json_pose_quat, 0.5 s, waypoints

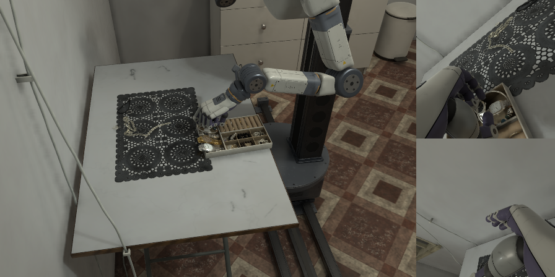R 507 -26 382, 4 99 -11, 99 -6 -13, 96, tips 15 -12 123, 21 106 124, 4 106 125, -13 107 122, -28 104 102. L 387 348 32, 15 1 -99, -98 -9 -15, 11, tips 17 -28 106, 17 -66 108, 6 -43 74, -9 -41 66, -21 -39 59. Base. Camera 499 1326 858, -8 -74 -66, -99 13 -2
{"right": {"position": [0.507, -0.026, 0.382], "rotation": [0.492, -0.572, -0.478, -0.449], "gripper": 0.096, "thumb": [0.015, -0.012, 0.123], "index": [0.021, 0.106, 0.124], "middle": [0.004, 0.106, 0.125], "ring": [-0.013, 0.107, 0.122], "little": [-0.028, 0.104, 0.102]}, "left": {"position": [0.387, 0.348, 0.032], "rotation": [0.056, -0.735, 0.673, -0.051], "gripper": 0.011, "thumb": [0.017, -0.028, 0.106], "index": [0.017, -0.066, 0.108], "middle": [0.006, -0.043, 0.074], "ring": [-0.009, -0.041, 0.066], "little": [-0.021, -0.039, 0.059]}, "base": [0.000, 0.000, 0.000]}

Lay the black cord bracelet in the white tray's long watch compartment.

{"left": {"position": [0.473, 0.317, 0.084], "rotation": [0.190, -0.697, 0.666, -0.185], "gripper": 0.007, "thumb": [0.018, -0.031, 0.106], "index": [0.018, -0.062, 0.107], "middle": [0.006, -0.043, 0.075], "ring": [-0.010, -0.040, 0.066], "little": [-0.021, -0.039, 0.060]}}
